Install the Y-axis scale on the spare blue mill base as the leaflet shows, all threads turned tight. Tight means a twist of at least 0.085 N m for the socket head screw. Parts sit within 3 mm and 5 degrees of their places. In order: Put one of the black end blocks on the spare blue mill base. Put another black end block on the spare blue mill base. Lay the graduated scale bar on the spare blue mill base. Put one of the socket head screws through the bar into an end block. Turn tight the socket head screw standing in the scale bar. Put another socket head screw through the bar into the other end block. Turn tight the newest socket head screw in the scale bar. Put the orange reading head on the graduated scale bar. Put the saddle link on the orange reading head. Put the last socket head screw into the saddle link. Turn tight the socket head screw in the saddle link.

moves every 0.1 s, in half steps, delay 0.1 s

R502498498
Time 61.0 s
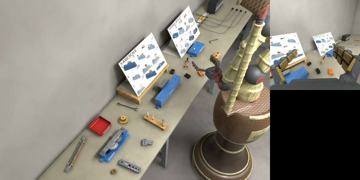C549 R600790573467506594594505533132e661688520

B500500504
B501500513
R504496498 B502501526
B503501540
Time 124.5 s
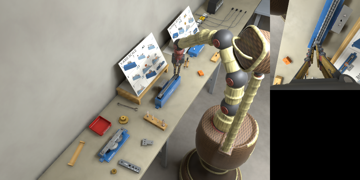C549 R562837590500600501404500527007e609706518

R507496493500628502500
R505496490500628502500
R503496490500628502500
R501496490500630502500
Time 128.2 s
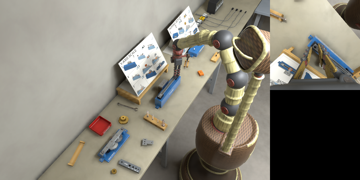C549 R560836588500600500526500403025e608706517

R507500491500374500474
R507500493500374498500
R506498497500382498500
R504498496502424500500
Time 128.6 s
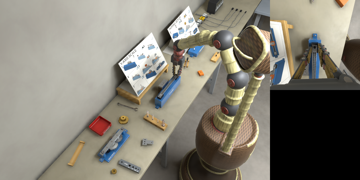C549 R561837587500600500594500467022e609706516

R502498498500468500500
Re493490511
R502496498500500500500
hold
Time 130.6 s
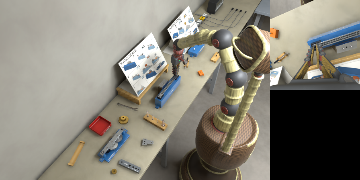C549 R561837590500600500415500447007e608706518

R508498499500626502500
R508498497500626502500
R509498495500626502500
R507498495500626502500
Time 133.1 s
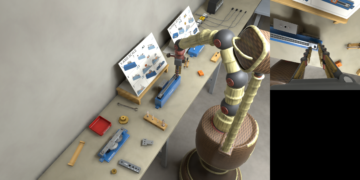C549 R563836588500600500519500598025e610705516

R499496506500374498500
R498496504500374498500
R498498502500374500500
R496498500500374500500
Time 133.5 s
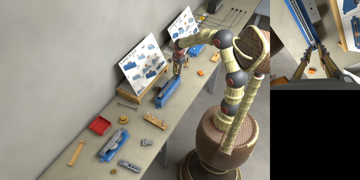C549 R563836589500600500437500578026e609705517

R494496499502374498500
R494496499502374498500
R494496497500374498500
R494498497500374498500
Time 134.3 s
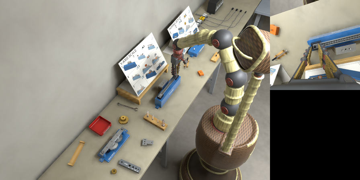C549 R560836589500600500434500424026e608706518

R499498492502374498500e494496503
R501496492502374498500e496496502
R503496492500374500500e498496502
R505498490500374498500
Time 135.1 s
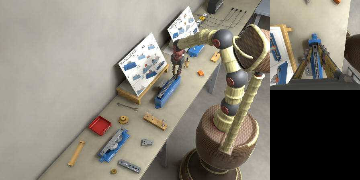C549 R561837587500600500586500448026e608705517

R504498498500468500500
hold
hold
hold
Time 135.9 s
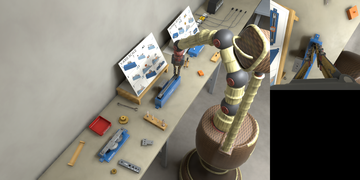C549 R561837587500600500598500478008e608705517

R496496502500624502500
R496496502500626502500
R496498504500626502500
R498498504500626502500
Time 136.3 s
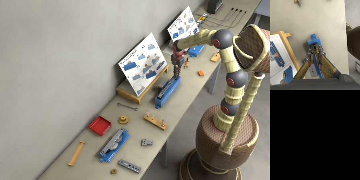C549 R560837587500600500558500419007e608705517

R500498504500626502500
R502498504500626502500
R502498504502626502500
R504498504502626502500
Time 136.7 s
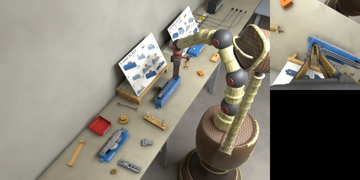C549 R560837589501600500465500406007e607706518

R506498503502626502500
R506498503500626504500
R506498501500626502500
R508498501500626502500
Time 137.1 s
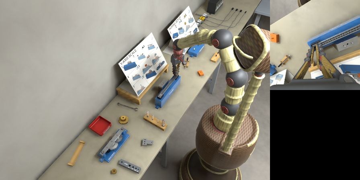C549 R561837590500600500406500467007e608706519

R508498499500626502500
R508498497500626502500
R506498497500626502500
R507498495500626502500
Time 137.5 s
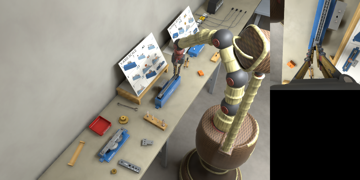C549 R562837590500600500414500551007e609706518

R505498492500626502500
R505498492500626500500
R503498492500626500500
R501498492500626502500
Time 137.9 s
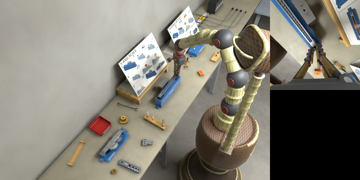C549 R563837589500600500473500596007e609705517

R501498492500626502500
R499498492500618502518
R499496494500576500500
R500494496500532500500
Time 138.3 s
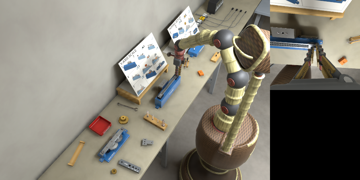C549 R563837587500600500562500579007e609705516

hold
hold
hold
hold
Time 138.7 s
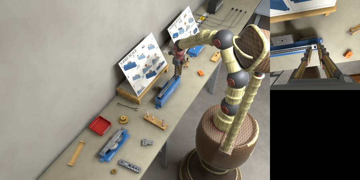C549 R563837587500600500566500575026e609705516

hold
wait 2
R504496500500452500500
R504496502500404500500
R504496504500376500500
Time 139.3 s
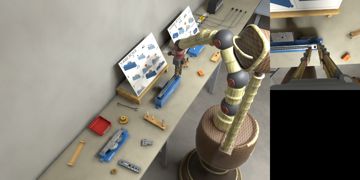C549 R563837587500600500550500587025e609705516

R502496504500374498500
R501496506502374498500
R500496504502374498500
R498496504500374498500
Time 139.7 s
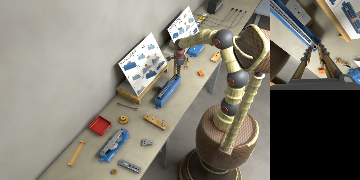C549 R563836589500600500466500594025e609705517

R496496502500374498500
R496498502500374498500
R496498500500374500500
R494496499500374500500
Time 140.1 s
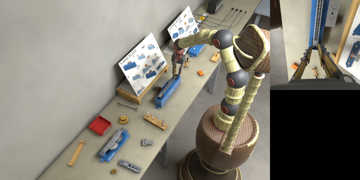C549 R562836590500600500406500534025e609706518

R494496497500374498500
R494496495502374498500
R494498495502374498500
R497496494500374498500
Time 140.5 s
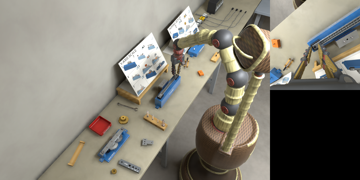C549 R561836590500600500414500450025e608706518

R499496494500374498500
R499496492500374498500
R499498492500374500500
R501498490500374500500
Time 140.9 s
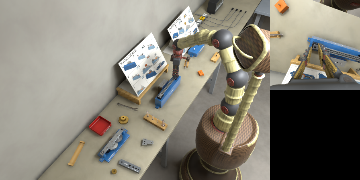C549 R560836589500600500483500401026e608706517

R503496492502376498500
R505496492502374498500
R505498492500374498474
R507500493500374498500
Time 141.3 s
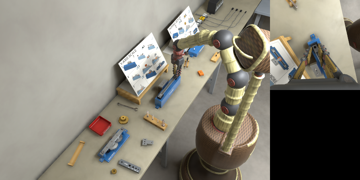C549 R560836587500600500565500424025e608705516

R507500495500382500500
R504500496500422500500
hold
hold
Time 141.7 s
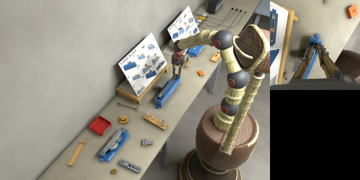C549 R561837587500600500598500480015e609705516

hold
hold
hold
hold
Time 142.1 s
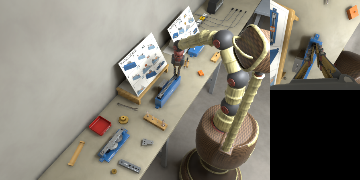C549 R561837587500600500598500480008e609705516

R498496500500548500500
R496496500500596502500
R496496502500624502500
R496496504502624502500
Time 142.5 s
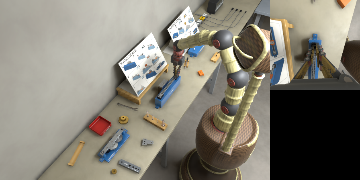C549 R561837587500600500575500433007e608706517

R498496504500626502500
R500496504500626502500
R500496504500626502500
R502496504500626502500
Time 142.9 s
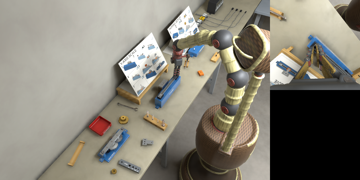C549 R560837588500600500497500400007e608706517

R504496504500626502500
R506496505500626502500
R506498503500626502500
R506498503500626502500
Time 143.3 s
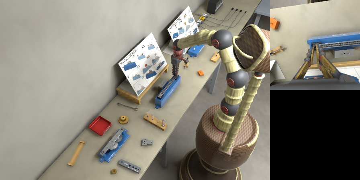C549 R561837589500600500429500430007e608706518

R508498501500626500500
R508498499500626500500
R508498499500626502500
R508498497500626502500
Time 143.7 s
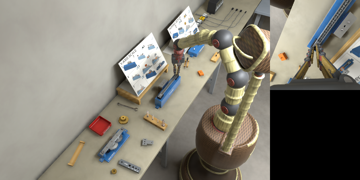C549 R562837590500600500402500520007e608706518

R507498495500626502500
R507498495500626500500
R505498492500626502500
R505498492500626502500
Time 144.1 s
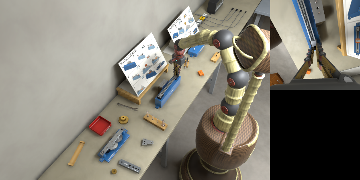C549 R563837589500600500453500588007e609706517

R503498492500626502500
R501498492500626502500
R501498492500626502500
R499498492500618502518
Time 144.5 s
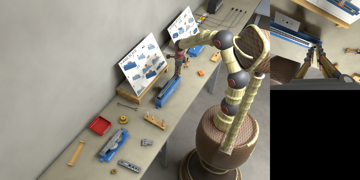C549 R563837588500600501527499596007e609706516

R501496494498578502500
R500494496
R502494498
hold
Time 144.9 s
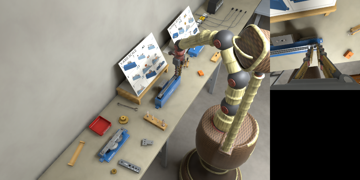C549 R563837587500600500566500575016e610706516

hold
R500496498
hold
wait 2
R502496500502452498500
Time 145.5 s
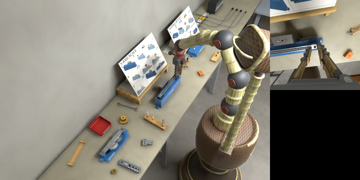C549 R563837587500600500566500575026e610706516

R504496502502404498500
R504496502500376498500
R504496504500374498500
R499496506500374500500
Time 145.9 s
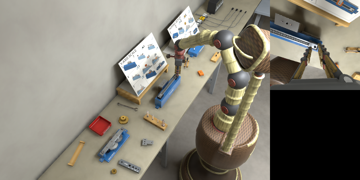C549 R563837588500600500509500600025e610706516

R499496506500374500500
R498498504500374498500
R498498502502374498500
R496496500502374498500
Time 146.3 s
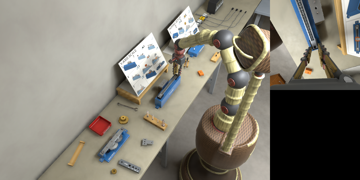C549 R563837589500600500429500571025e609706517

R496496500500374498500
R494496499500374498500
R494498499500374498500
R494496495500374500500
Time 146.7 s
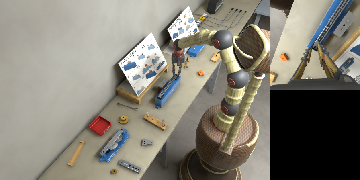C549 R561837590500600500400500491025e608706518

R495496493500374498500
R497496494500376498500
R497498494500376498500
R499498492500374500500
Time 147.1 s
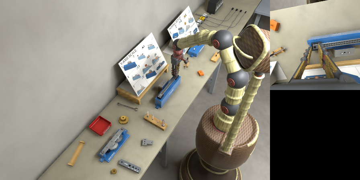C549 R560837589500600500443500418026e608706518

R499496492502374500500
R501496490502374500500
R503496490502374498500
R505498492500374498500
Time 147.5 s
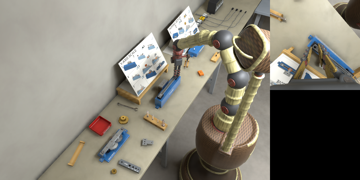C549 R560837588500600500526500403026e608706517

R505498494500374498474
R507500495500374498500
R507502495502382498500
R504500496500422500500
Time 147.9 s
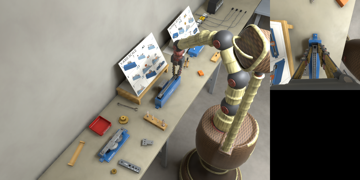C549 R561837587500600500594500466026e609706516

R502498496500468500500
hold
hold
hold
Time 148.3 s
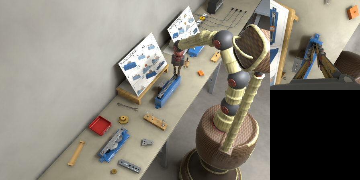C549 R561837587500600500598500480008e609706516

hold
hold
R498496500500548500500
R496496502500596502500
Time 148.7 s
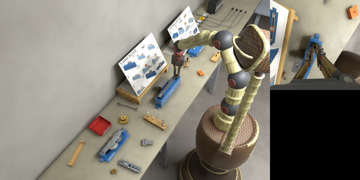C549 R561837587500600500598500479008e609706516

R496496502500624502500
R498496504500626502500
R498496504500626502500
R500498504500626502500
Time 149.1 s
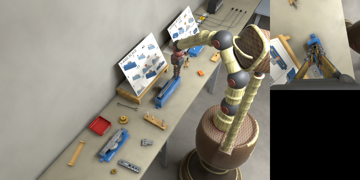C549 R560837588500600500540500408007e608706517

R502498504500626502500
R504498504500626502500
R504498504500626502500
R506498503500626502500
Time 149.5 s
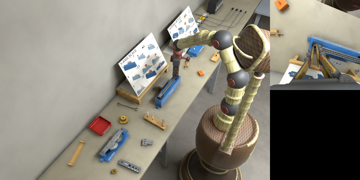C549 R560837589500600500455500411007e608707518

R508498503500626502500
R508498501500626502500
R508498499500626500500
R508498497500626500500
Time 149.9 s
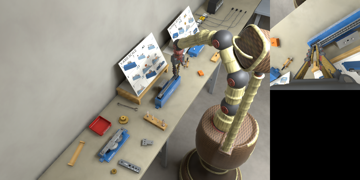C549 R561837590500600500406500467007e608707518

R508498497500626502500
R509498495500626502500
R507498493500626502500
R507498493500626502500
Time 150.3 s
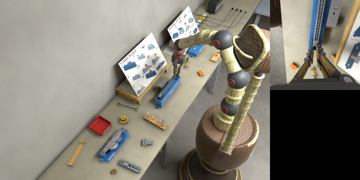C549 R562837590500600501414500551007e609707518

R505498490500626502500
R503498490498626502500
R501498490498624502500
R501498490500624502500
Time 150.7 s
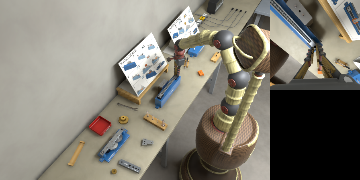C549 R563837589500600500484500599007e609706517

R499498492500626502500
R497498492500618502518
R499496494500578502500
R498494496
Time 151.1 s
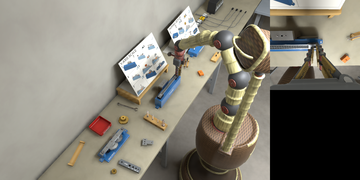C549 R563837587500600500561499579007e610706516

R500494498500506500500
hold
hold
hold
